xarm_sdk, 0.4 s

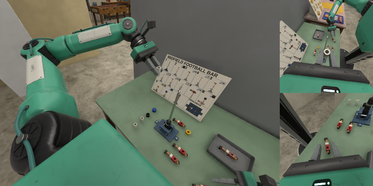R 341 -132 64, -40 70 -59, 87 50 1, 36. L 456 257 362, -3 -81 -59, -100 4 1, 19. Base. Camera 115 55 605, 54 48 -69, 66 -75 0
right.set_servo_cartesian([340.8, -132.0, 64.1, 178.7, -54.0, 121.1])
right.set_gripper_position(275)
left.set_servo_cartesian([456.0, 257.1, 361.9, 179.5, -53.8, -91.7])
left.set_gripper_position(145)
base.move(0.0, 0.0, 0.0)

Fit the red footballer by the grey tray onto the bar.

right.set_servo_cartesian([340.0, -130.5, 60.3, 179.0, -53.9, 120.8])
left.set_servo_cartesian([456.0, 257.2, 361.8, 179.5, -53.8, -91.7])
left.set_gripper_position(115)
base.move(0.0, 0.2, 0.0)
